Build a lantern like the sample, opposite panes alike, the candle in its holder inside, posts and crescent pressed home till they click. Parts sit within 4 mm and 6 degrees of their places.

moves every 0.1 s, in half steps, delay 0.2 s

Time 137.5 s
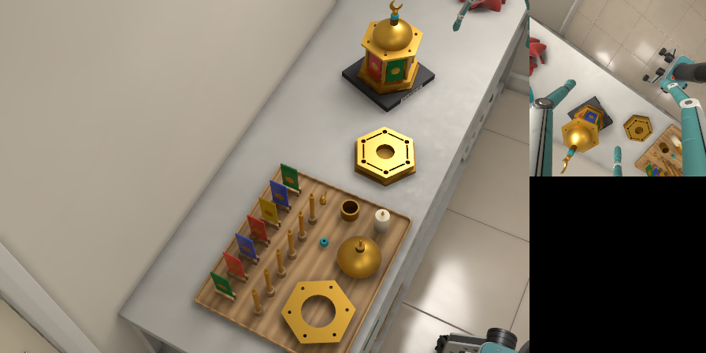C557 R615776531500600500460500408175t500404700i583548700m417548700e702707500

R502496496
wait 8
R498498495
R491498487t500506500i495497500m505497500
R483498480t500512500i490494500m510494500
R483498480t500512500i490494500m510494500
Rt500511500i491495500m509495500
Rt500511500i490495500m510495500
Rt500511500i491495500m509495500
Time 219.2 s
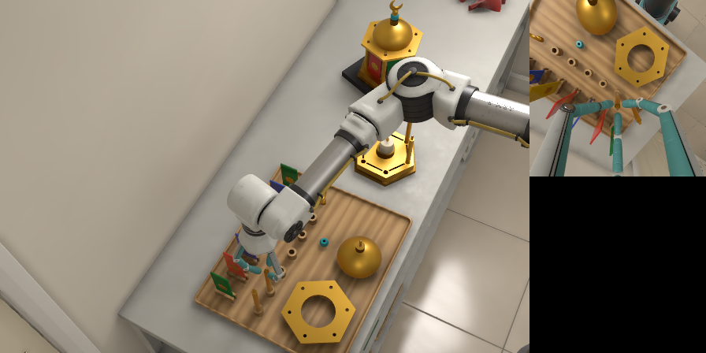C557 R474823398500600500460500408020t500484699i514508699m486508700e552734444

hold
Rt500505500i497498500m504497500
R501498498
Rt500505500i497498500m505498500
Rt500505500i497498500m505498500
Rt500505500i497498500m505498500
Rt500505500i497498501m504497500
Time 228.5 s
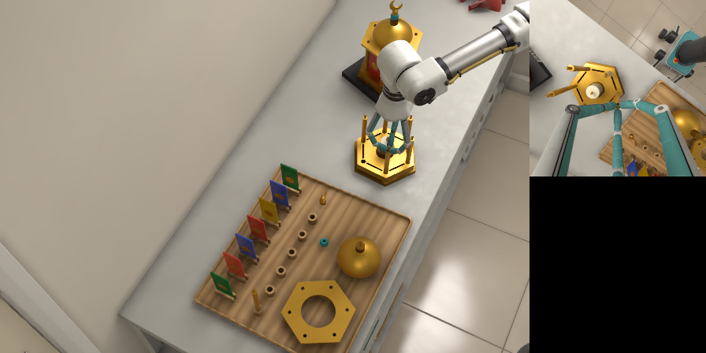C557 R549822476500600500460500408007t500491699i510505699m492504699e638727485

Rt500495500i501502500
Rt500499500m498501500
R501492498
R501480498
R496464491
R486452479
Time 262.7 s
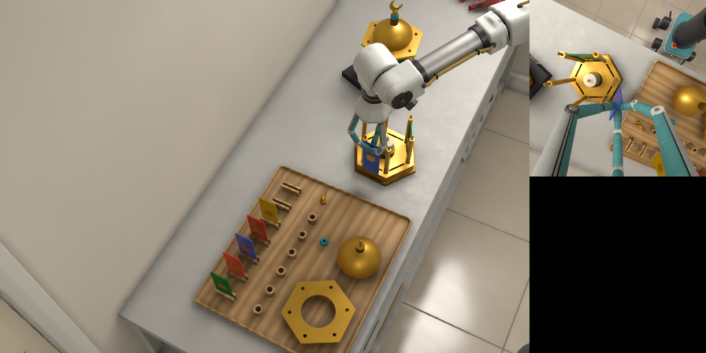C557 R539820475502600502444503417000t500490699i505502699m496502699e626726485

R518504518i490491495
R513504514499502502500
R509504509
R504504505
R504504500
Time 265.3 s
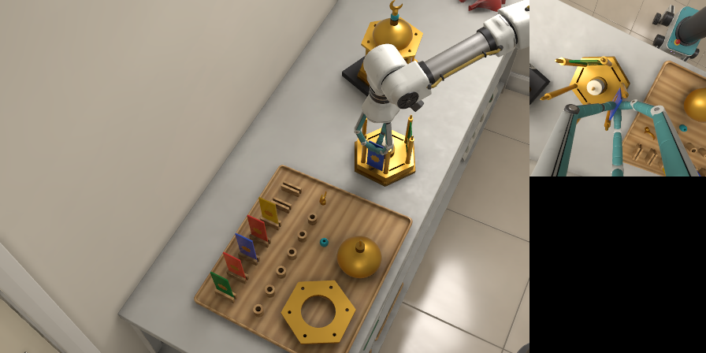C557 R542828480499600500442500419001t500490699i506502699m496502700e631728485

Rt500503499i498498499m502497499
Rt500499500i501500500m499500500
Rt500499500i501501500m499501500
Rt500499500i502501500m498501500
Rt500498500i502501500m498501500
Rt500495500i506503500m493503500
Rt500490500i510506500m488507500
Rt500493500
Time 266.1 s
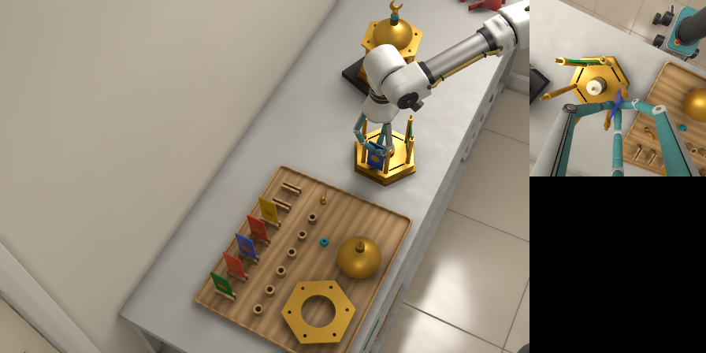C557 R542828480499600500442500419008t500486700i508504700m494504700e631728485

Rt500498500
Ri501502500
hold
R502496496
R502484496
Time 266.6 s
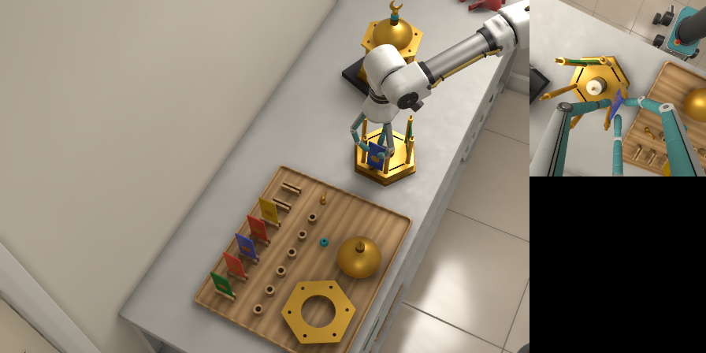C557 R542828480499600500442500419028t500479700i518510700m482510700e631728485

R501472498
R495454493
R484446487e495478502
R461448471500498500500e470480501
R437456457
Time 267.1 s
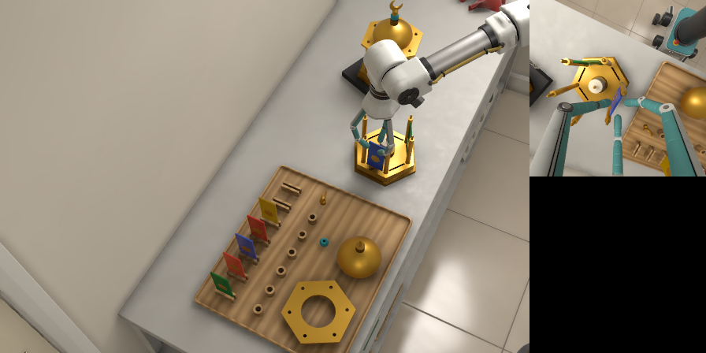C557 R542824480499600500442499419028t500479700i517510700m482510700e632727485

R415470441500496500500
R402478432500496500500
R396486427500494500500
R392490425
R392494425500494500500e387500471
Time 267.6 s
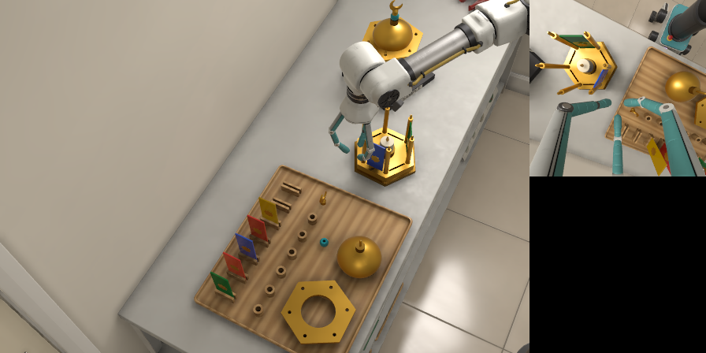C557 R527816470499600500444499417028t500479700i517510700m482510700e619725485

R392496425500494500500e388500465
R393498428500494500500e388502459
R393498428500494500500e388508452
R393498428e395508446
R394500426502494501500e392512438
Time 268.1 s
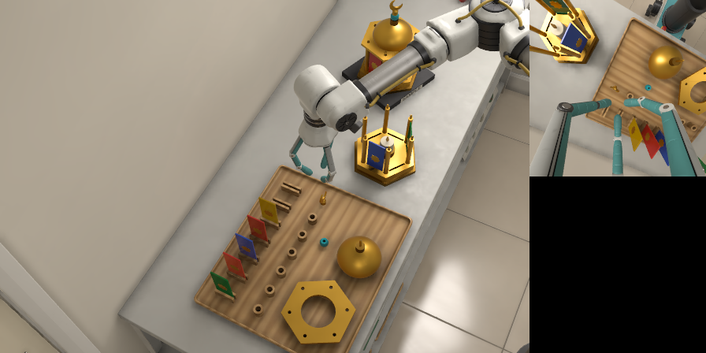C557 R502816454500600500448500415028t500479700i517510700m482510700e589725476

R394504426e396510431
R394510426500494500500e396516422
R394514426e400520415
R401522430499496502500e409524413
R423536445
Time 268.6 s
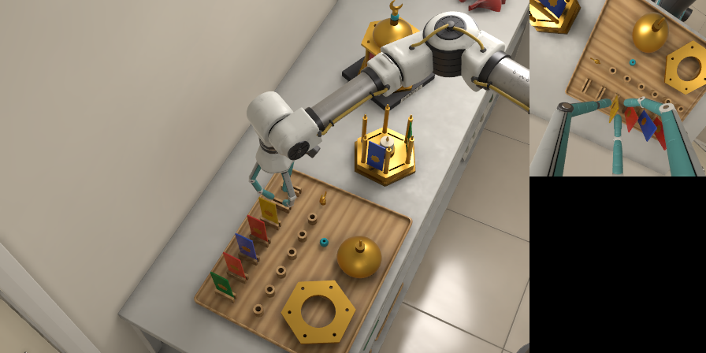C557 R479818439501600500451500413028t500479700i517510700m482510700e566727461

R451546464501498503500
R478550482
R493540492
R499526497
R501514498
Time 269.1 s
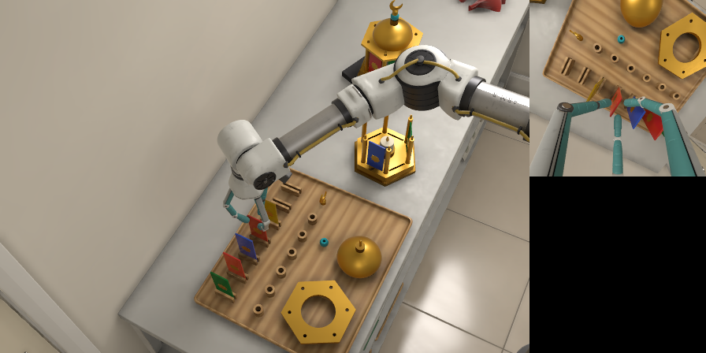C557 R468827431500600500452500412028t500479700i517510700m482510700e556733449

hold
R502500496
hold
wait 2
Rt500506500i496497500m505497500
R501498498
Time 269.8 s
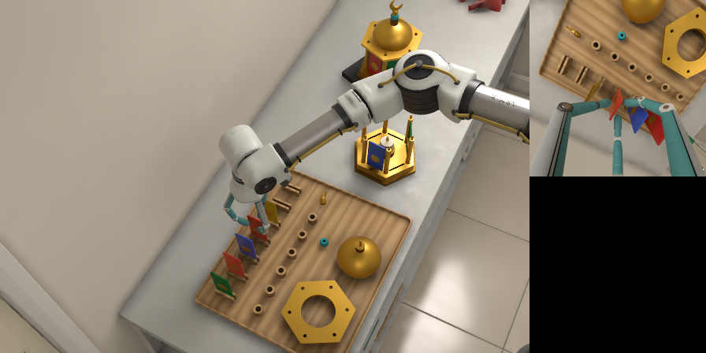C557 R468829431500600500452500412028t500479700i517510700m482510700e556735449

Rt500506500i496497500m505497500
Rt500506500i495498500m505497500
Rt500506500i495498500m505497500
Rt500506500i495498500m505497500
Rt500506500i496497500m505497500
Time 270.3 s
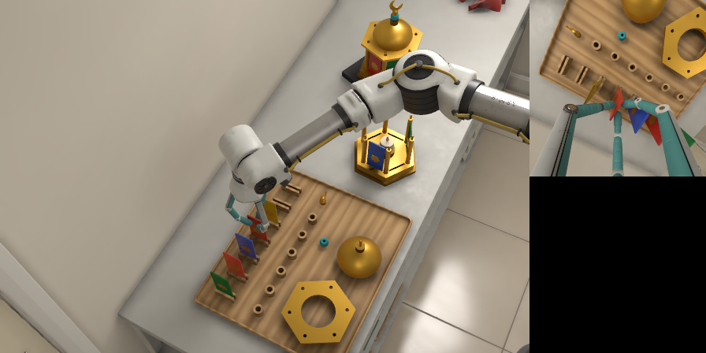C557 R468829431500600500452500412011t500489700i511507700m489506700e556735449

Rt500501499i495497500m501499499
Ri495496500
Ri494496499
Rt500508498i496497498m507495498
Rt500514496i492494495m512492496
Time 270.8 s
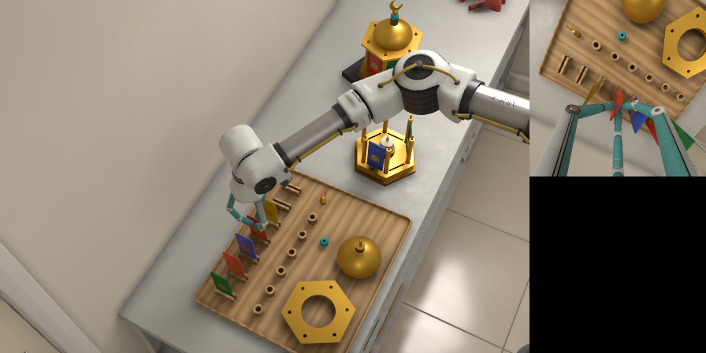C557 R468829431500600500452500412005t500490700i505504701m492505700e556735449

Rt500516495i489491494m515491494
Rt500514495i489490493m513490494
R501496498t500512496i489489494m512489494
R501494498
R502486496
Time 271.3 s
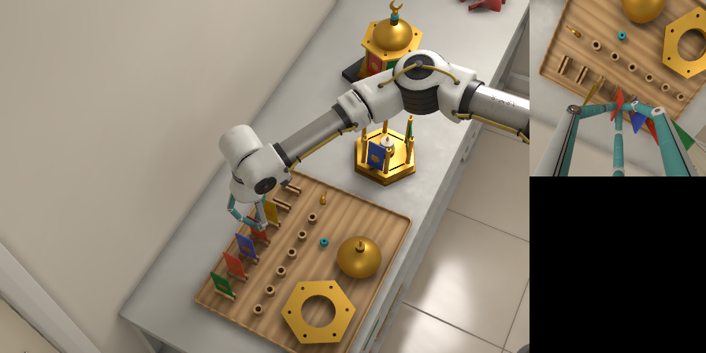C557 R468829431500600500452500412001t500493700i504505699m495505699e556735449

R502478496
R502462496
R501448498500498500500
R514434498500494500500t500513495i490489494m511488494e507464517
R537430498500490500500
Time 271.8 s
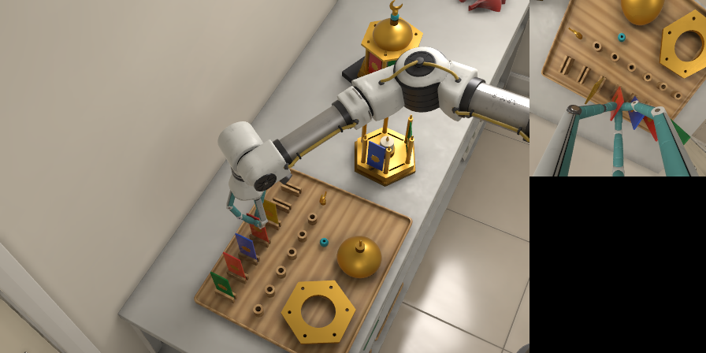C557 R467824431500600500452500412001t500493700i504505699m495504699e557732450

R569436506501484498500
R597452511501478498500
R616470519501472498500
R624484525501468498500i491489495e597484579
R626494530501466498500e606488574
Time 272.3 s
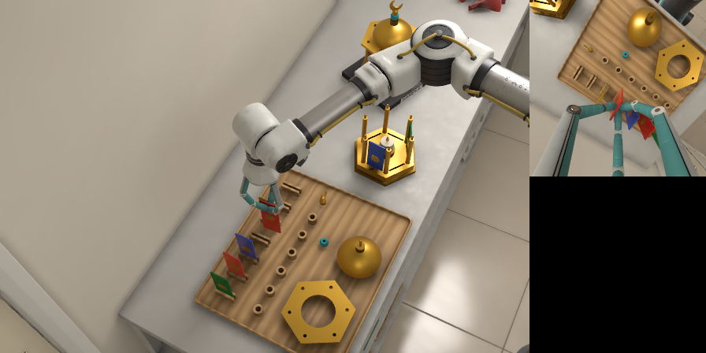C557 R479813433500600500461500408001t500492700i504504699m495504699e564726459

R625500532501464498500e605490567
R623504536501464498500
R624508538501462498500i492489495m510488494
R621508544501462498500
R620510546501460498500
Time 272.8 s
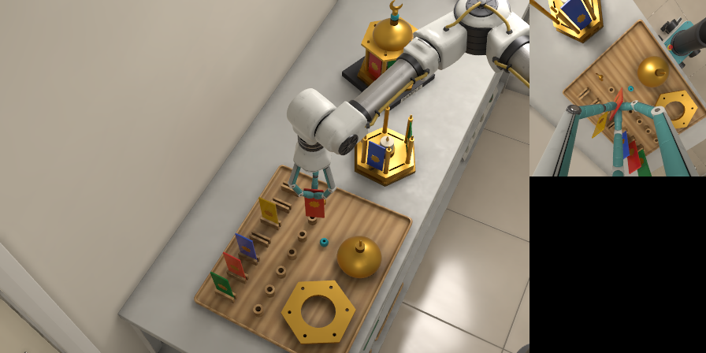C557 R505813440499600501486501401001t500492700i505504699m495504699e586723475

R619512549501460498500
R617512553501462498500i487492494m513492494e622500529
R615512556501464498500
R611512559501464498500
R611514563501466498500
